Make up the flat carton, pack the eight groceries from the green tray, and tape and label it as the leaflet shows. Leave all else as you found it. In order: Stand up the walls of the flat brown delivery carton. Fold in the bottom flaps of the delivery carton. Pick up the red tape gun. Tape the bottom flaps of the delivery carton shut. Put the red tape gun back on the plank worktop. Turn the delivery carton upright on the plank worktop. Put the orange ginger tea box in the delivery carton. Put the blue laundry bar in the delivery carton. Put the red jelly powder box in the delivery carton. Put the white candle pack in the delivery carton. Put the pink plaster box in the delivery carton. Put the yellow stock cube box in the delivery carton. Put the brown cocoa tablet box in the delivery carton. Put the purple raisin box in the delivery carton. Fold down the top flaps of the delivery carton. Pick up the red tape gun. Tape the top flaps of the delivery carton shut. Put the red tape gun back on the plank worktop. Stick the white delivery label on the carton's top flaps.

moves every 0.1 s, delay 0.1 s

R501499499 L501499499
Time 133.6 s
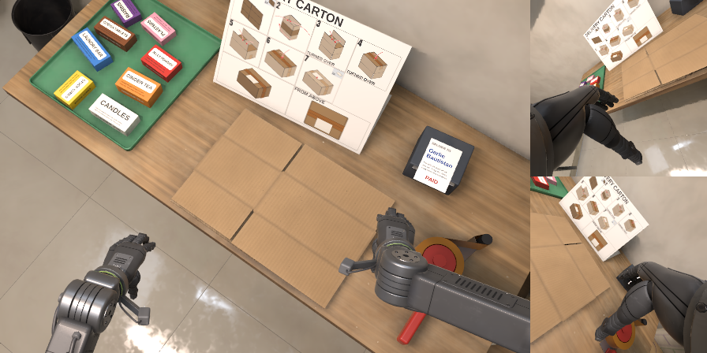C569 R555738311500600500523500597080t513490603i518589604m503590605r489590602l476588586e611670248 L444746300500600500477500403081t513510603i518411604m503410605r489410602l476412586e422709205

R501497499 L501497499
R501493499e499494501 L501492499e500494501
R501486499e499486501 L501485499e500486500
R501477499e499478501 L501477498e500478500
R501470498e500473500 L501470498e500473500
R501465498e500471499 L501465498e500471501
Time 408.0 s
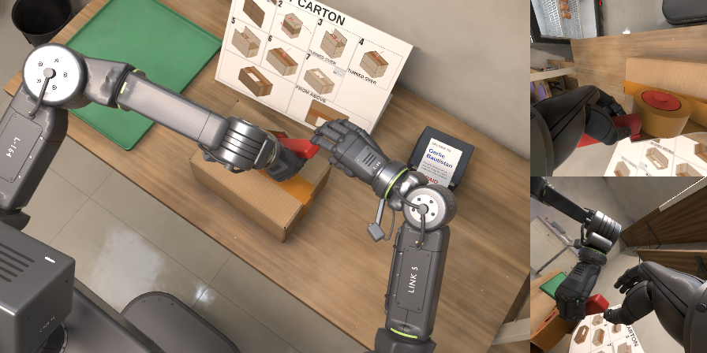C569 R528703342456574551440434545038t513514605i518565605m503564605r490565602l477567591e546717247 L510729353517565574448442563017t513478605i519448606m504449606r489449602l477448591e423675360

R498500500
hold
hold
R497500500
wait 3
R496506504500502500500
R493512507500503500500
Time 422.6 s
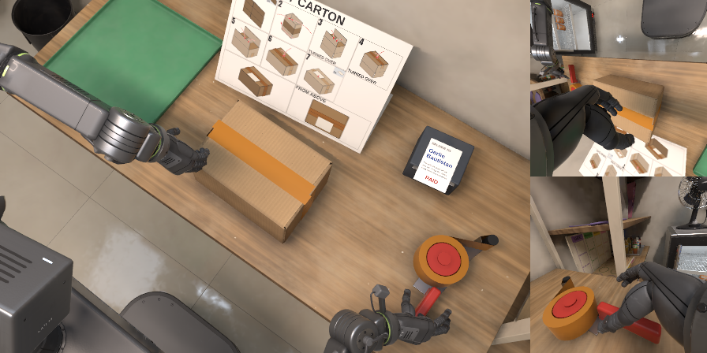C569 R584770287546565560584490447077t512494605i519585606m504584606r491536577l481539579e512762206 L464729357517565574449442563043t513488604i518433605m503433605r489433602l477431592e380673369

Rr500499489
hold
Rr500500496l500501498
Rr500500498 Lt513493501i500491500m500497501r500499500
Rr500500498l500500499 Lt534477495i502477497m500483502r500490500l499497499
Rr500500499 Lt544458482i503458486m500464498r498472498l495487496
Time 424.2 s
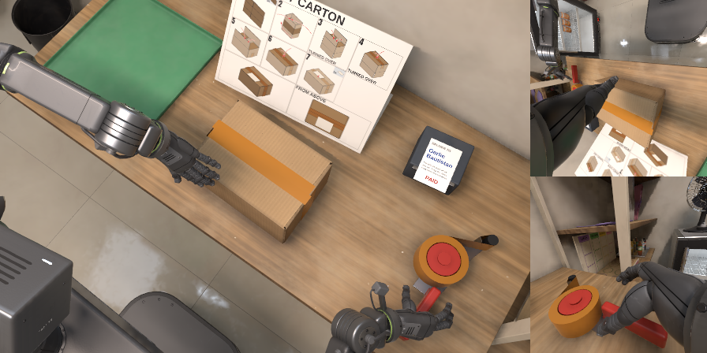C569 R585771291543566562588485455071t512496604i520578606m506582605r492534556l482533550e514761207 L464731358516572567447449568025t548413562i523381583m503372586r485379582l467398573e378676370

R503502550488468484500t500512500i500489500m500488500e526483512 L494531523463492495500
R502502549489469482500t500511500i500489500m500488500e523486515 L494532522463491494500t501500500l499497496
R502502547491470479500t500511500i500495500m500490500 L493533522464491493500
R502502546492471478500t500504500i500496500m500495500 L492534522465490492500
R502501543495473477500t500503500m500497500 L492535522465489491500t498499500
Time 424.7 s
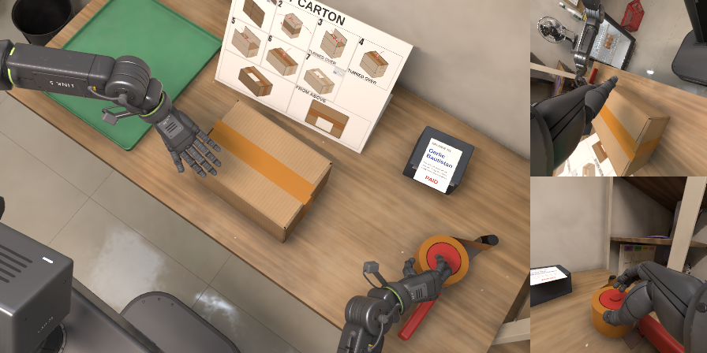C569 R587772311531569566592461497037t512513605i520563606m506564605r492534556l482533550e524755212 L462744365516595525437490577025t548413562i523381583m503372586r485379582l467399575e369692373

R502501540496475476500t500499500 L491536521466488490500t497499500
R501502538497476475500t501508499i500495499m500495499r500500499 L490537520467487490500t497499500
R500503537497477475500t500502500i500499500m500499500r500501500 L490536519469487490500t499500500
R500505537495479473500t500507499i500497499m500497499r500500499 L492526513478490492500t501500500
R500506538493480472500t500499500i500502500m500502500r500500501
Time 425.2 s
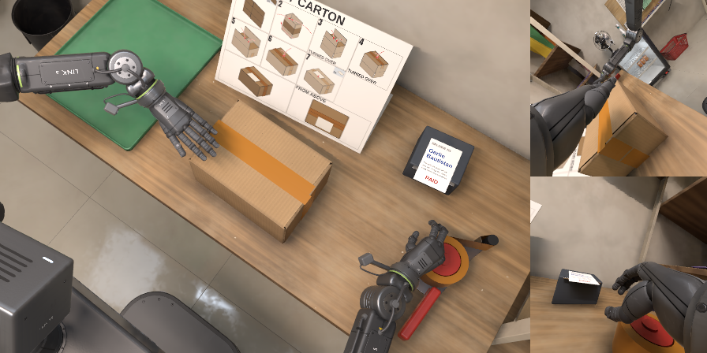C569 R588773328529564571570435530027t513519604i520559605m506559605r492534555l482533550e526756222 L459758373527595483428532561024t545412562i523381583m503372586r485379582l467399574e364709372

R501506541491483469500 L498505502
R500505541491486470500
R499503531493491477500 Li500499499
hold
R498500507498498494500r500500499 Li500499498
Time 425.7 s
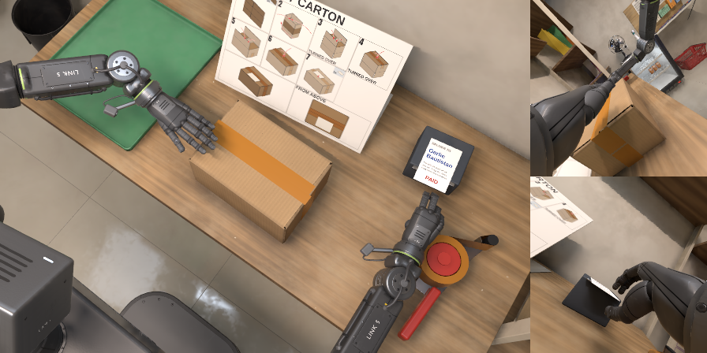C569 R589775343537559572533420550029t513519604i520560605m506561605r492534556l482533550e523761240 L458762374532591474426541554024t547412562i523380583m503372586r485379582l467398574e364713371

R499499501 Li500498498
hold
Li500499498
Li500499498
hold
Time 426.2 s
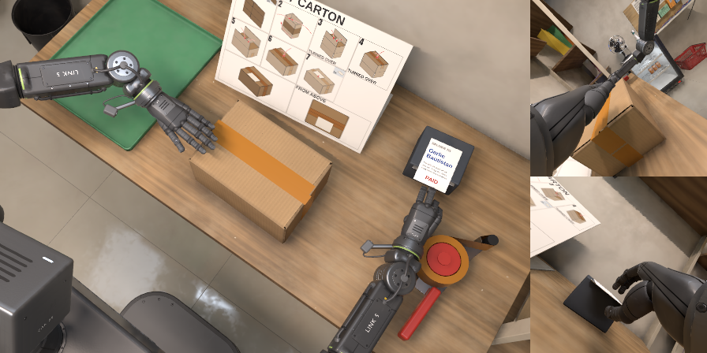C569 R589775345538559571527419552029t513518604i520560605m506561605r492534555l482533550e522761243 L458762374532591474426541554025t547412562i523379582m503372586r485379582l467398574e364713371

L500500498i500499499
L501500498i500498498l501500500
hold
Li500498498
Li500499498l499500500
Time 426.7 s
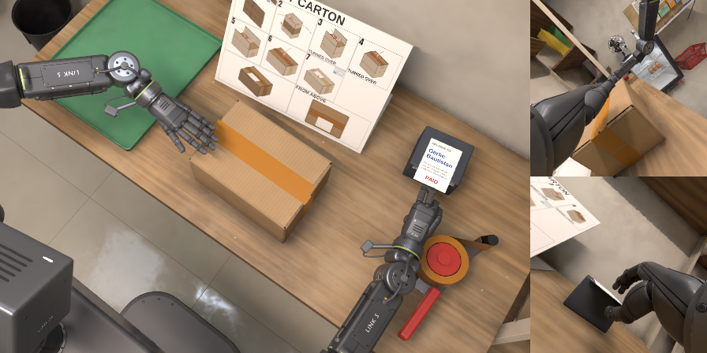C569 R589775345538559571528419552029t513518604i520560605m506561605r492534555l482533550e522761243 L459762374532591474426541554025t546412562i522379581m503372586r485379582l468399575e364713371

Ll499498497
hold
R503499505 Li500499499
R510499516500499500500
R514499523
R514499523 Li500498498
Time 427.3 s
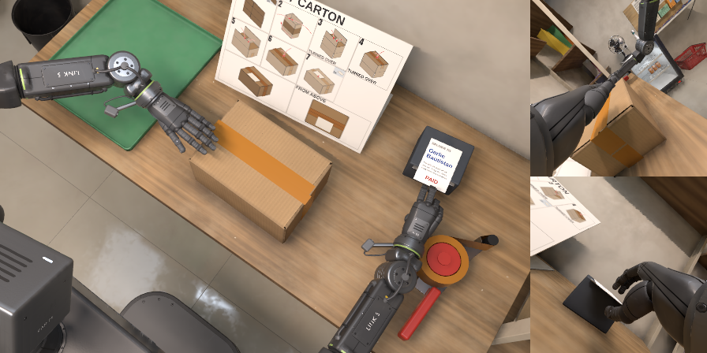C569 R590775346538559571527419552029t513518604i520560605m506561605r492534555l482533550e522761245 L459762374532591474426541554025t546412562i522380582m503372586r485379582l467399575e364713372

R510499519
R506498513
R503498509t500504500i500496500m500496500
hold
Rt500504500i500496500m500496500
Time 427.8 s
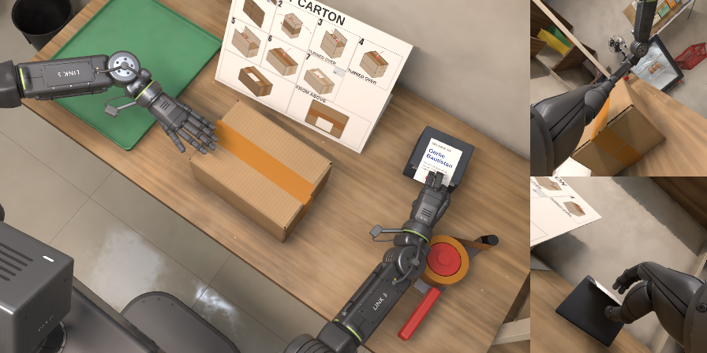C569 R595775354538559572527419552028t513519604i520560605m506560605r492534555l482533550e523757257 L459762374532591474426541554025t546412562i522379581m503372586r485379582l467399575e364713371

Rt500504500i500496500m500496500
R499499499t500504500i500496500m500496500
Ri500496500m500496500
Rt500503500i500496500m500496500
Rt500504500i500496500m500496500
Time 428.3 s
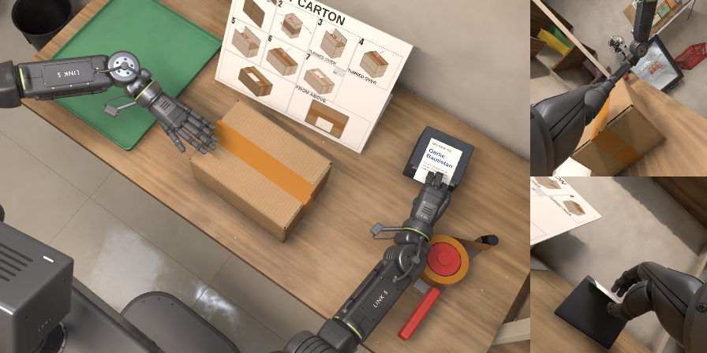C569 R595775355538559572527419552015t513525604i520553605m506554605r492534555l482533550e523756258 L459762374532591474426541554025t546412562i522379581m503372586r485379582l467399575e364713371

Ri500495500m500496500
Rt500504500i500495500m500496500
Rt499504500i500495500m500496500
Rt499504500i500495500m500495500
Rt500504500i500495500m500495500
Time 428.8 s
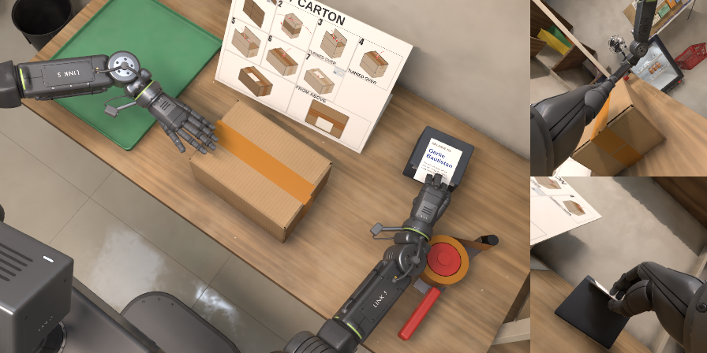C569 R595775355538559572527419552004t513530604i520547605m506548605r492534555l482533550e523756258 L459762374532591474426541554025t546412562i522379581m503372586r485379582l467399575e364713371

Rt500505500i499500500m500495500
Rt500507498i499496499m499497499
Rt502518492i497491496m499493495r500500498l501501498
Rt503527486i497486493m498488492
Rt504528485i496485492m498485491r500500497
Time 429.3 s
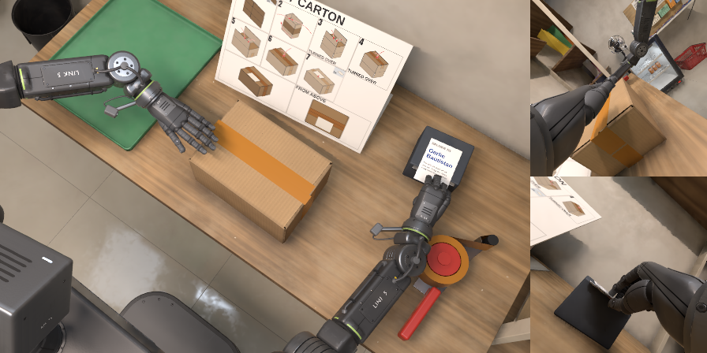C569 R595775355538559572527419552001t512532605i520545606m505546606r492534555l482533550e523756257 L459762374532591474426541554025t546412562i522379581m503372586r485379582l467399575e364713372

R500499500t504524487m499485491l500500498
R501496502501500500500r500500498 L500499499
R502490505502500499500r500500498l500500498
R503484508503500499500t502523488i494486493r500500498l500500498
R505478511504500498500r500500498
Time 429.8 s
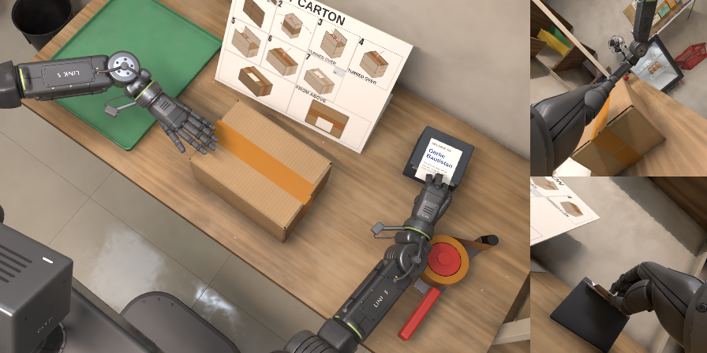C569 R595773355538557572527418551000t514536603i522543605m506544604r492534551l482533546e523756258 L459762374532591474426541554025t546412562i522379581m503372586r485379582l467399575e364713372

R506474512505500497500m499488493r500500498l500501498
R507470513506500497500
R507468513507500496500
R507466514507500496500t504520490i497484492m500486491r500501499l500501499
R507466515507500496500
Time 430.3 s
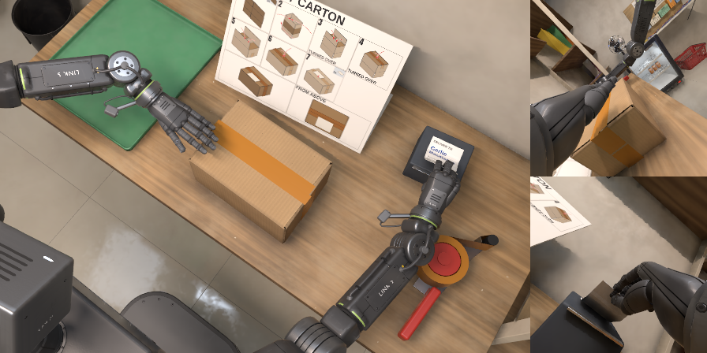C569 R598763361540551576524414545000t512537602i519544605m503544605r492533549l482534544e524752264 L459762374532591474426541554025t546412562i522379581m503372586r485379582l467399575e364713371

R507465515507500497500
R507465515507500497500
R493470511508495496500t502520490i498484492m498487492r500501499l500500499
R466478506509485495500
R442487500509475494500e492523482
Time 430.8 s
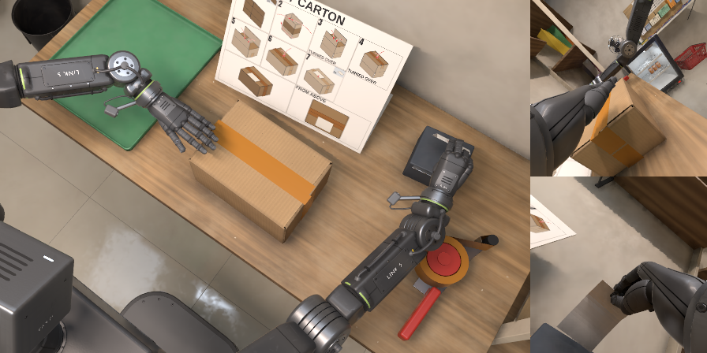C569 R601750367541541581519409537000t513537602i518544605m506544604r492535548l482535543e526744273 L459762374532591474426541554025t546412562i522379581m503372586r485379582l467399575e364713371

R425491495507469495500e491529473
R418493492505467496500e493526469
R416493490502467498500e497521468
R415492488500467499500
R415490487498466499500
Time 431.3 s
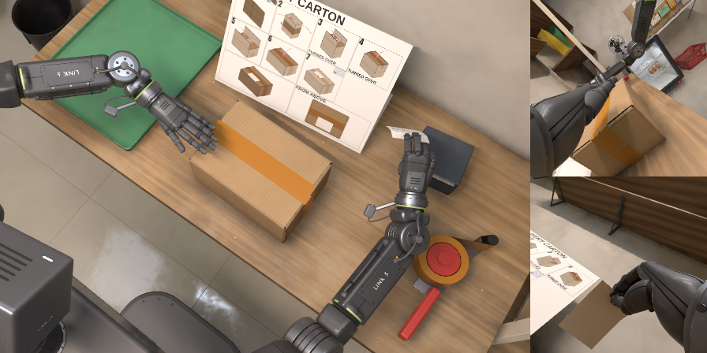C569 R574745367511532594500405532000t513537602i519544605m505544605r492535547l481535543e523754262 L459762374532591474426541554025t546412562i522379581m503372586r485379582l467399575e364713371

R415490486497466499500t502519490r499501499
R415490485497466499500
R416490484496466499500
R416491484496466499500
R416491484496467499500t501519491m499486491
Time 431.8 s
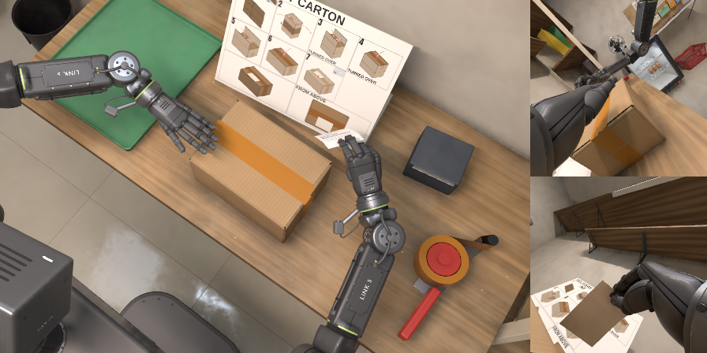C569 R539741362471535589485407532000t513537602i519544605m505544605r491536547l481535542e525757252 L459762374532591474426541554025t546412562i522379581m503372586r485379582l467399575e364713371

R416492483496467500500
R416492482496468500500e498500508
R417492480496468501500
R431500482496474501500
R455513487497483501500
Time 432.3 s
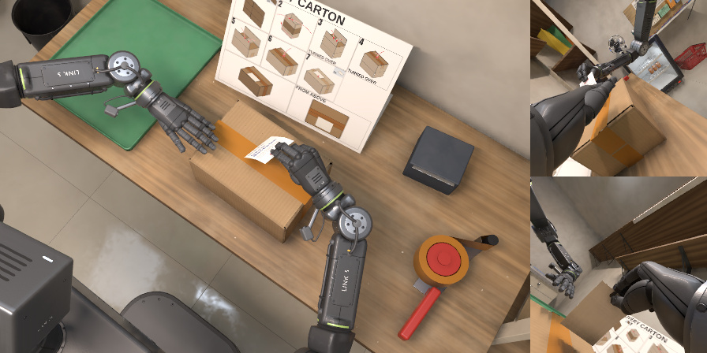C569 R505738356437540567471408527000t512537603i519544605m505544604r491536547l481535542e525756252 L459762374532591474426541554025t546412562i522379581m503372586r485379582l467399575e364713371

R480524491498491500500
R498528492499496499500
R507528491498498498500
R510526490497500496500
R511524491497500495500
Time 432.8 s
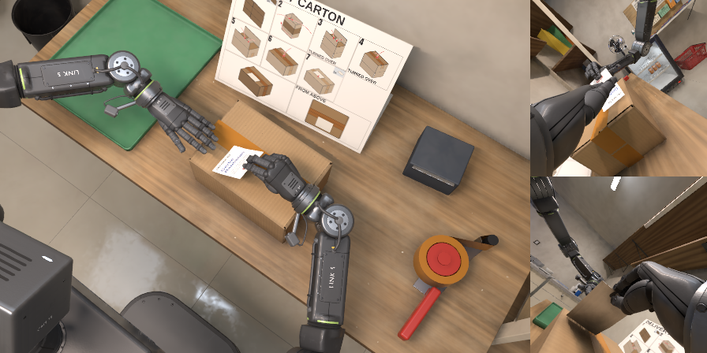C569 R495746352428542555467409525000t512537603i519544605m505544604r491536547l481535542e523758252 L459762374532591474426541554025t546412562i522379581m503372586r485379582l467399575e364713371

R509521492496500495500
R507515493497499496500
R504509496
Rt500518491
hold
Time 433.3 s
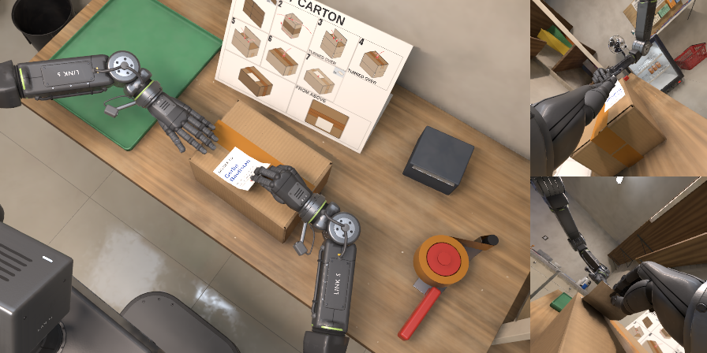C569 R499754349430548553462412529000t512537603i519544605m505544604r491536547l481535542e524758249 L459762374532591474426541554025t546412562i522379581m503372586r485379582l467399575e364713371

hold
hold
L508506492
L517512485
L525518479
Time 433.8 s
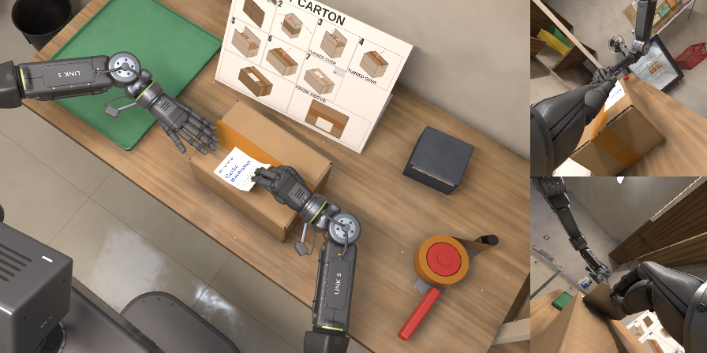C569 R499754349430548553462412529000t512537603i519544605m505544604r491536547l481535542e524758249 L460763373532591474426541554025t546412562i522379581m503372586r485379582l467399575e364713372

L527520478
L522523482
L515524487
L508522492
L503520496
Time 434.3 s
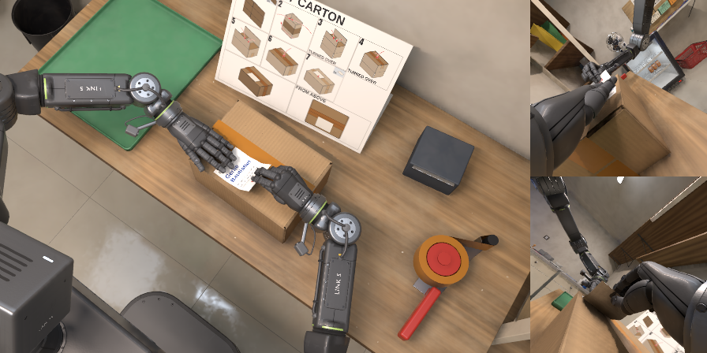C569 R499754349430548553462412529000t512537603i519544605m505544604r491536547l481535542e524758249 L468772367531591474426541554025t546412562i522379581m503372586r486379582l467399575e371717373

L501516498
Rt500514494i498488495m499489493 L499514499m500501501l499498497
R499498499t500505498i499496498m500496498 L499512499500500501500i500501501m500501502l499499498
R499497500t500499500i500501500m500501500 Lm500503504
Rt500499500i499502500 Lr499503503l500503502
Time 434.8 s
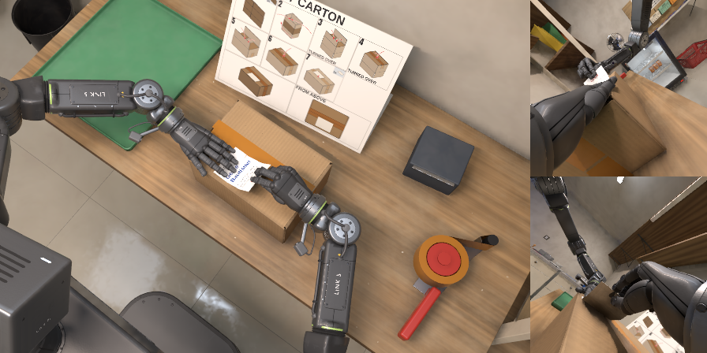C569 R499754349430548553462412529000t512536603i520544605m505544605r491536547l481535542e524758250 L469776366534590474427543553027t546412562i522377579m503368582r485376579l467396571e373721372

Rt500498500i500502500m500502500 Li500503503r499503504l499501500
Rt500498500i500502500m500502500 Lm501504505l500503502
Rt501493500i499507500m500507500r500499501l500500501 Li501503503m501504505l499501500
Rt501488501i500509500m500509500l501498502 Lt501501501i501503503m501505506r500504505l500503502
Rt501486501r500500504l500499503 Li501503503l499501499
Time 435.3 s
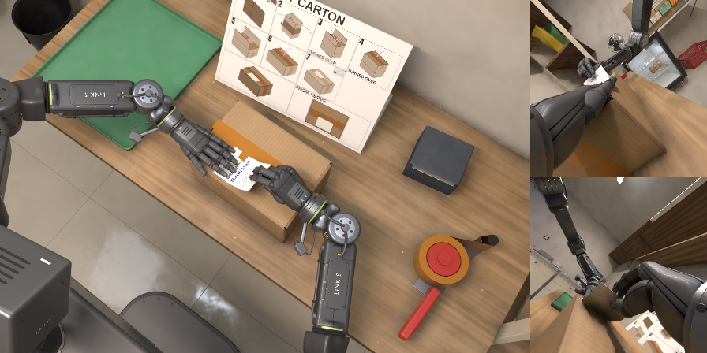C569 R499754349430548553462412529005t512531603i519549605m505549605r491536547l481535543e524758250 L469776366534590473427543553027t546412562i522378579m504369583r485376579l467396571e373721372

Rt501488501r500499503l501498505 Li501504503m501505506l499503502
R501499499t501491501r500499506 Li500504503m500506507l499501498
R505498496m500501500l500500503 Li501503501l499500498
R510497492r500500503l500500502 Li501502501r499504505l499501499
R514496489t501500500r500500502 Li501502501m500507508l499500498
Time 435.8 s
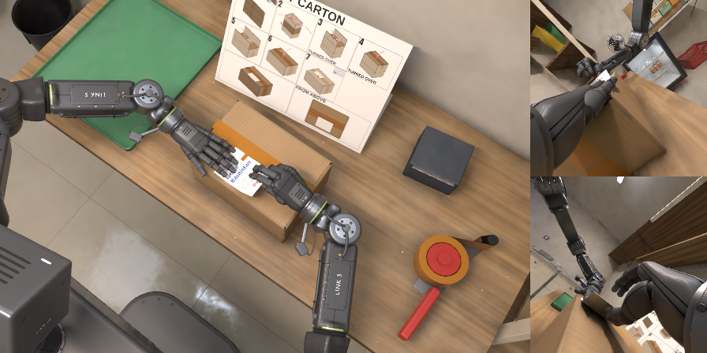C569 R499753348430548553462412529026t513516605i519555605m505555605r491534554l482533548e525758249 L469776366534590473427543553027t547413562i523378579m504369583r485376579l466396569e373721372

R518495486t500504500 Li500503503
R526492480t500507500l501500501 L500507499m500508509r499506506
R534488474 Li500504504m500509509l500501502
R542485469500502500500e513489476 Ll501501503
R544483466500503500500t500498500i500505500m500504500e512488473 Li500503504m500509509r499508507l501501503
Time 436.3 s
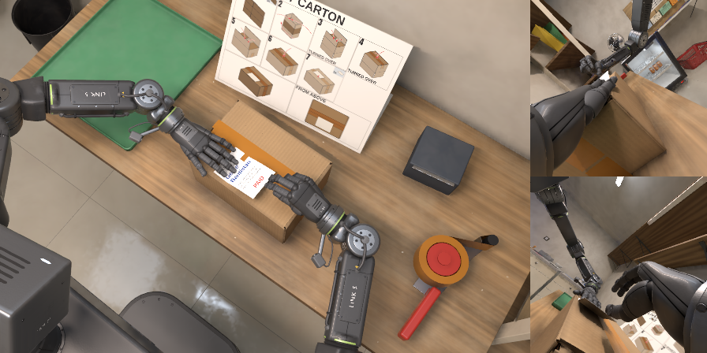C569 R509750341430548553462412529021t513522605i519555605m505555605r491534555l482533550e528755244 L469776366534590473427543553026t547413562i523379578m504369583r485376579l466396568e373721372

R545481465500508500500t499491500i500510500m500510500e511488467 Lt500501501i500503505m500509510r499507507
R544480465500512500500t499486500i500515500m500515500 Lm500509509
R542479466500516500500 Li499504505m500509510r499507508l501501502
R540479467500518500500t500493500 Lt500501500i499503504m500510510r499508508
R539479467500519500500 Lt499500500i499504504m500510510r499508508
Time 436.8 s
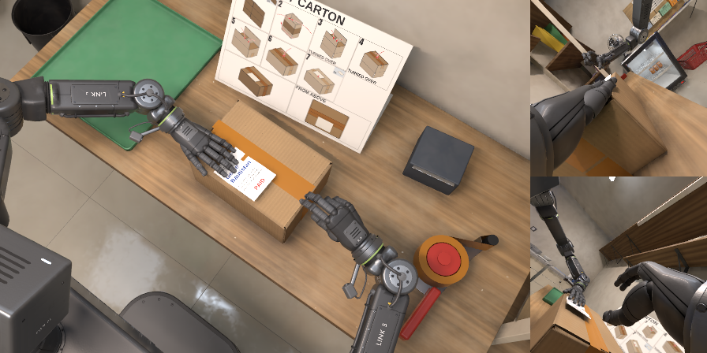C569 R527743328439548563466413535047t512510605i519569605m505570605r491534555l482533550e532750230 L469776366534590473427544553026t546413563i523379580m504370584r485377580l467396570e373721372

R536480469500519500500 Lt501500500i499504505m500510510l500501502
R526486478500514500500 Lm500510510r499508508l500502502
R514492488 Lt502500500i499504505l500502503
Lt500499500m500510511
Lt501500500i500505505r500508508
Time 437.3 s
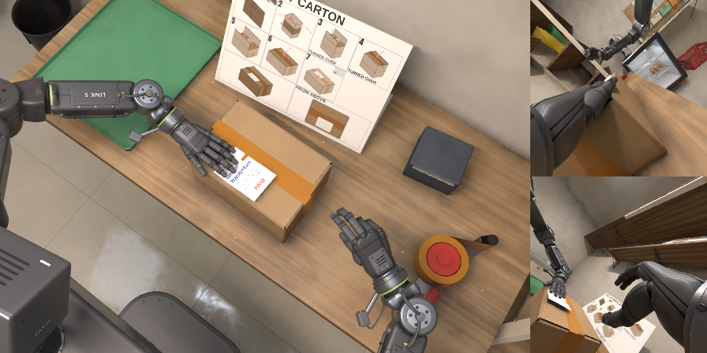C569 R538737318453549574473413541050t512508605i519571605m505571605r491534555l482533550e533745214 L469776366535590473428544553026t547413563i522379580m503370585r485378581l466396571e373722372

Lt499500500m501511511
hold
Li499505506m501512511r500508509l500501501
Li499505506m501511510l500501502
R500501501 Lt499500500l500501501
Lr500507508
